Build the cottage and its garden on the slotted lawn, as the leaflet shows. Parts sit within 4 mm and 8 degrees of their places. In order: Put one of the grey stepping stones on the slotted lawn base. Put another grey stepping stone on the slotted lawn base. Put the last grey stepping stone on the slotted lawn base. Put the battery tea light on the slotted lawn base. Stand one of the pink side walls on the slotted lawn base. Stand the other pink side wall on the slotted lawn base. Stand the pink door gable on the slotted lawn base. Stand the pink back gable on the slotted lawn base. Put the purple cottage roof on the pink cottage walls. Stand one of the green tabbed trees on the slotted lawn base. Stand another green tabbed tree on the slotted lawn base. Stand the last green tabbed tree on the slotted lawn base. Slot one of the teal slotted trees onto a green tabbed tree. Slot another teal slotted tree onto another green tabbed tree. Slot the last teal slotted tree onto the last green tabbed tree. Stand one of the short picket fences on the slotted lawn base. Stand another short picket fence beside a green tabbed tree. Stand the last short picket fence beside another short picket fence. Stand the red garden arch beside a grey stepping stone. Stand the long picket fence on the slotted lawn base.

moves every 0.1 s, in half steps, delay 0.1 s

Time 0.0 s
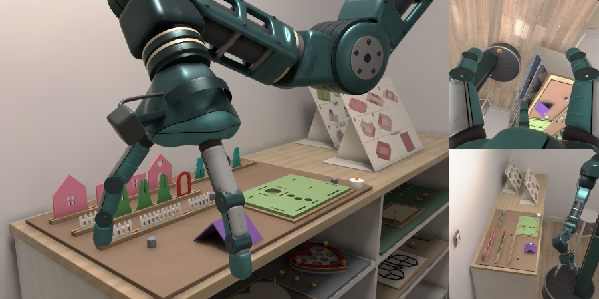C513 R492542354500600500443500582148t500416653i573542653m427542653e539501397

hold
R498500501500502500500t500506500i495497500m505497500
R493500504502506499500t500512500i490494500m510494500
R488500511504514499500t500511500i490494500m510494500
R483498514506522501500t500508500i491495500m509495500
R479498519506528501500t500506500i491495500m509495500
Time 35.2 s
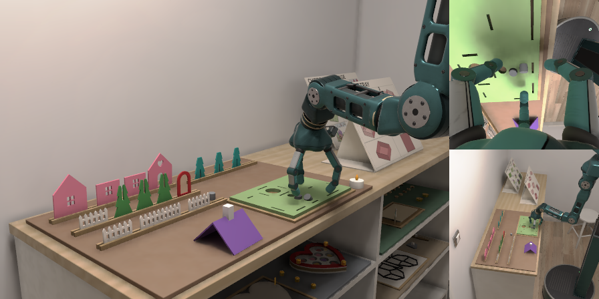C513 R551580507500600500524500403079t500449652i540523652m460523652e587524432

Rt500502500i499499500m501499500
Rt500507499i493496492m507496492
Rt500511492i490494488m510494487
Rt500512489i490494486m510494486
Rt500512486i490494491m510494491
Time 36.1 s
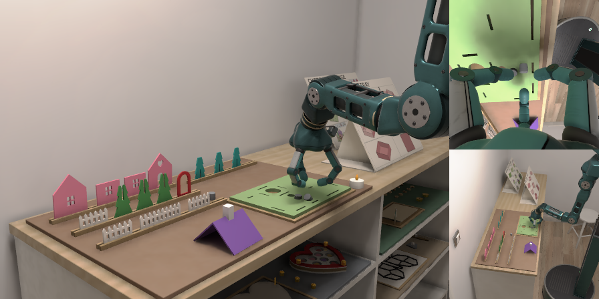C513 R551580507500600500524500403037t500473637i523513637m477513637e587524432

Rt500495503i495497498m505497498
Rt500502500i499499500m501500500
R500506500
R500512500
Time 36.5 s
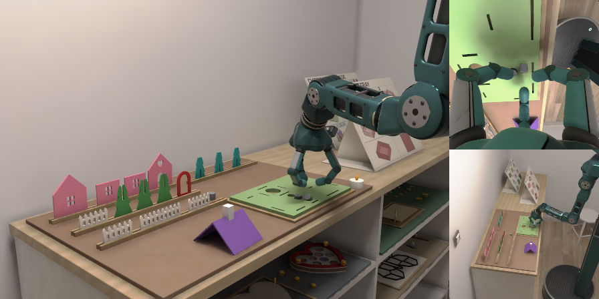C513 R551580507500600500524500403033t500473638i520512636m480512636e587524432

R500514500
R500512500
R500508500
hold
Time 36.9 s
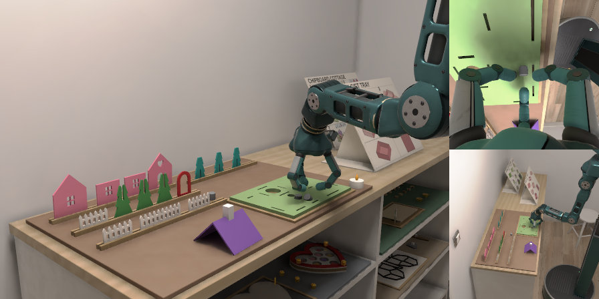C513 R551583507500600500524500403032t500475637i521512637m479512637e586524432

hold
R500506500
R500512500
R500520500
R500524500
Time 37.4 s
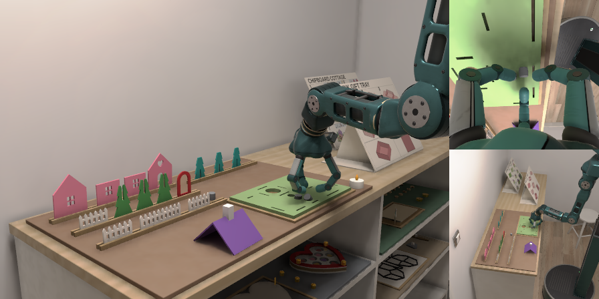C513 R551584507500600500524500403032t500475637i521512637m479512637e586524432

R500520500
R500516500
R500510500
R500506500
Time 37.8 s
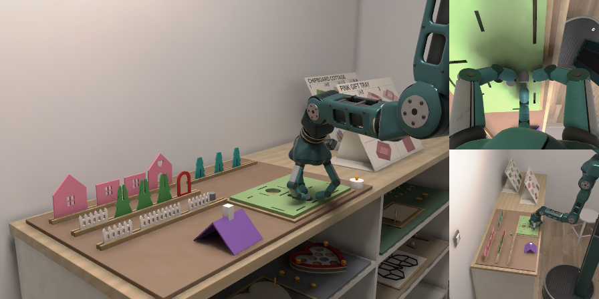C513 R551589507500600500524500403032t500475637i521512637m479512637e586524432

hold
R500502500
R500502500
hold
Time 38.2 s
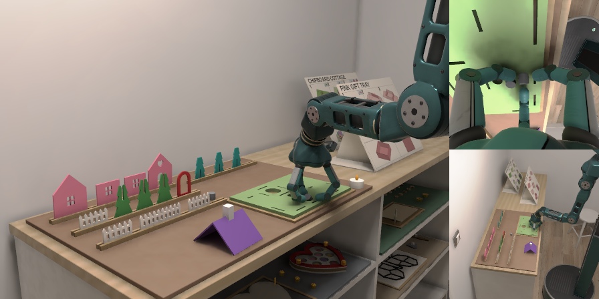C513 R551590507500600500524500403032t500475637i521512637m479512637e586524432

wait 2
R500502500
hold
R500504500
Rt500502500i498499500m502499500
Rt500504500i496498500m504498500
R500502500t500504500
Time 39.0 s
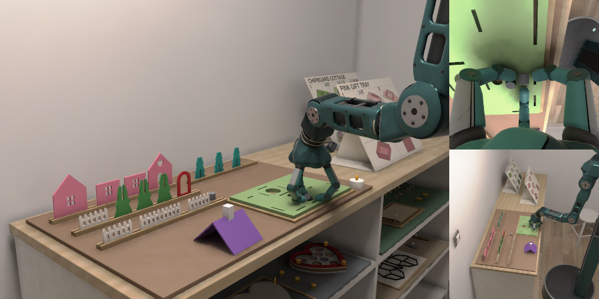C513 R551590507500600500524500403030t500476636i520512636m480512636e586524432

Rt500504500i496498500m504498500
Rt500503500i496498500m504498500
R500504500t500503500i496498500m504498500
Rt500504500i496498500m504498500
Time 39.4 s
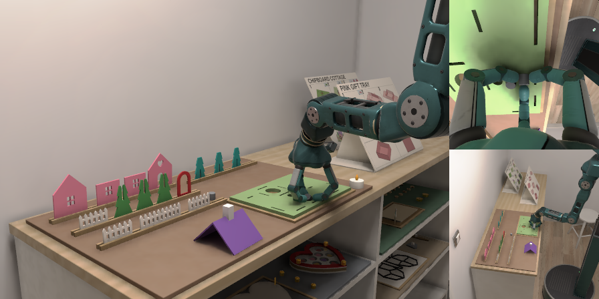C513 R551590507500600500524500403020t500481636i515509636m484509636e586524432

R500502500t500504500i496498500m504498500
Rt500500499i498499499m501499499
Rt500502497i496497496m504498496
hold
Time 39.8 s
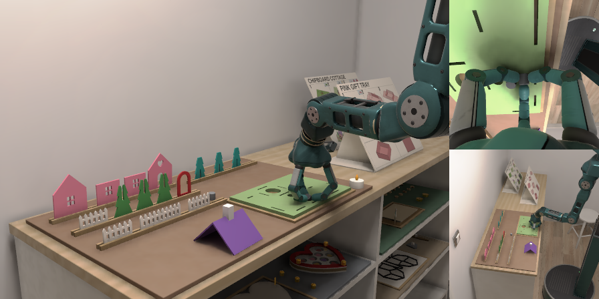C513 R551590507500600500524500403017t500482637i514508637m486508636e586524433

Ri496498497m503498498
hold
hold
hold
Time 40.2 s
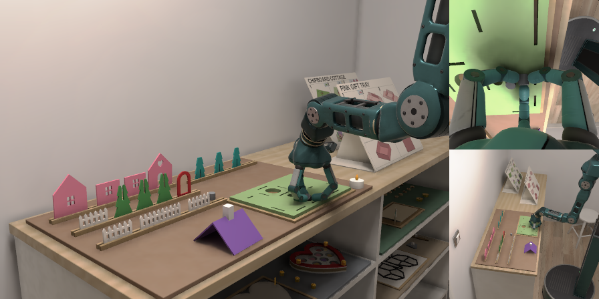C513 R551590507500600500524500403017t500482636i514508636m486508635e586524433

hold
R500500500
hold
R500498500
hold
R500496500
R500494500
R500492500
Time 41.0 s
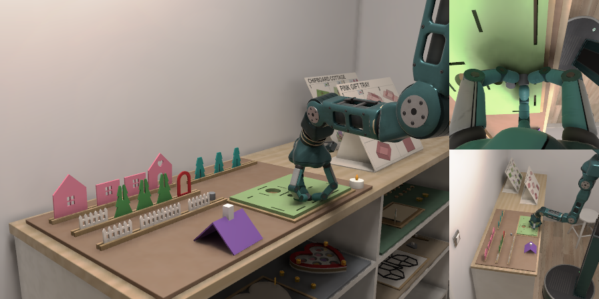C513 R551590507500600500524500403017t500482636i514508636m486508635e586524432

R500490500
R500490500
R500490500
R500490500
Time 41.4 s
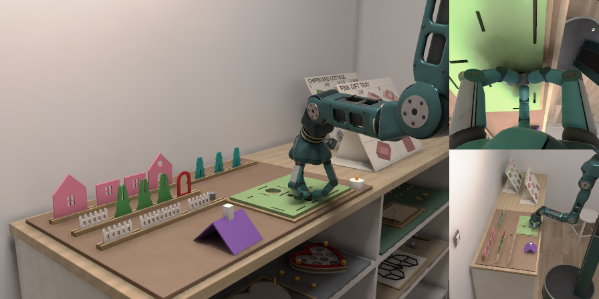C513 R551588507500600500524500403017t500482636i514508636m486508635e586524432

R500490500
R500492500
R500494500
hold
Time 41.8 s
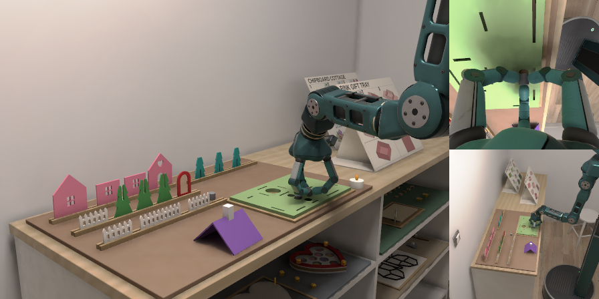C513 R551586507500600500524500403017t500482636i514508636m486508635e586524432

hold
hold
R501500502498502501500
R502500503498504504500
R502500506494506506500
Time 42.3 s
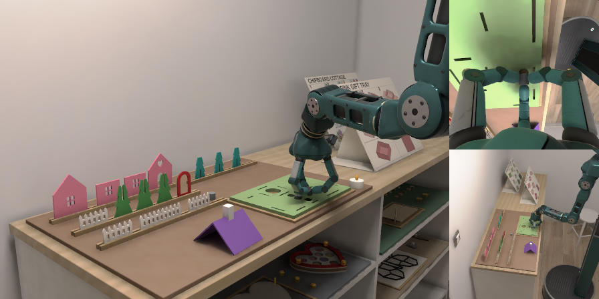C513 R551585507500600500523500403017t500482636i514508636m486508635e586524432

R503500508492510510500
R506498513492514513500
R506500513488516515500i497497498m502498499
R507500517487518516500i497497498m502498499
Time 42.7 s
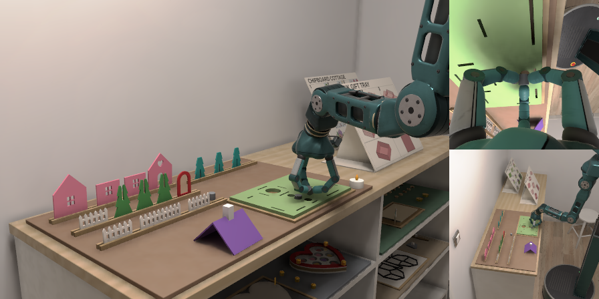C513 R552585509492600495516497401017t500482636i514508636m486508635e586523434

R508500519485522520500i497497498m502498499
R510500518486524522500i497497498m502498499
R510500518486522522500i497497498m502497499
R508502516486520519500i497497498m502497499
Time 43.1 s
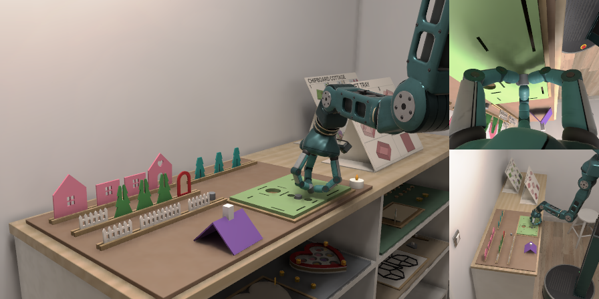C513 R553585512477596487502488401017t500482636i514508636m486508636e586523439

R507504514487518516500i497497498m502497499
R505504511489514512500i497497497m502497498
R504504509492512510500i497497497m502497498
R503506508496508508500i497497497m502497498
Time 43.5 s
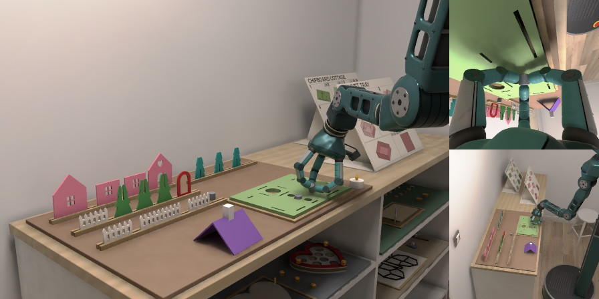C513 R554586515463591482491478403017t500482636i514508636m486508636e587522444

R502506503496506505500i497497498m502497498
R501504502i497497498m502497498
R500504500i497497498m502497498
R500504500i497497498m502497498
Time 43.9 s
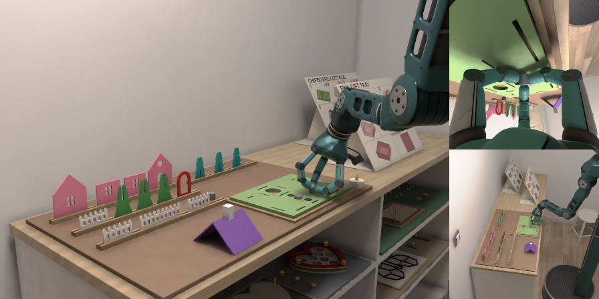C513 R554587516458589482488474404017t500482636i514508636m486508636e587521446

Ri497497498m502497498
Rt500503498i497497498m502497498
Ri497497498m502497498
Ri497497498m502497498
Ri497496498m502497498
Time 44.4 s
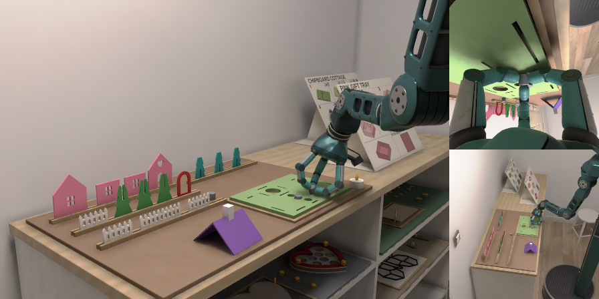C513 R554587516459589482488474404017t500482636i514508636m486508636e587521446

Rt500502499i498497499m501498499
Rt500501500i499499500m501499500
Rt500499500i501500500m499500500
Rt500498500i501501500m499501500
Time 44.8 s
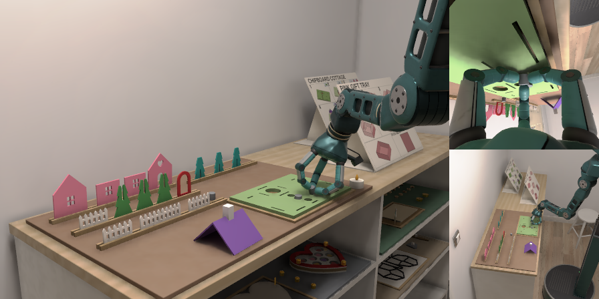C513 R554587516459589482488475404017t500482636i514508636m486508636e587521446

Rt500497500i502501500m498501500
Rt500494500i507504500m493504500
hold
Rt500497500
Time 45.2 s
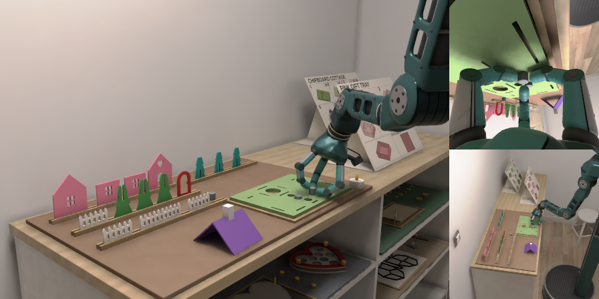C513 R554587516459589482488475404027t500477636i518510636m482510636e587521446

hold
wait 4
R500498500
R501494502
R501492502
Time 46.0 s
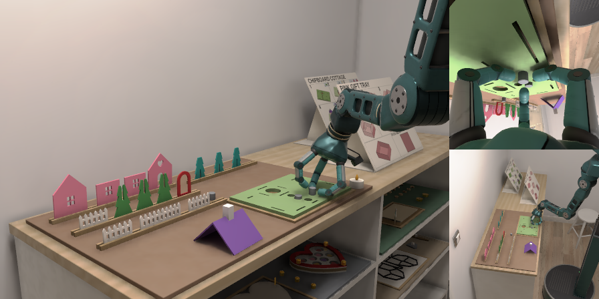C513 R554587516459589482488475404033t500475636i521512636m479512636e587521446

R503490501
R502492499502500499500
R500496500502500496500
R500496500503500491500
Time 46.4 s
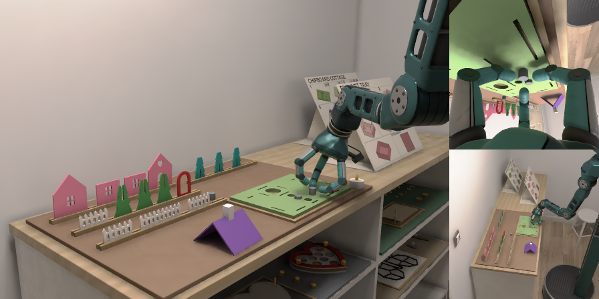C513 R555585517459589482488475404033t500475636i521512636m479512636e587521445

R500494500505500487500
R500494500507500486500
R500492500508500483500
R499488498510500479500
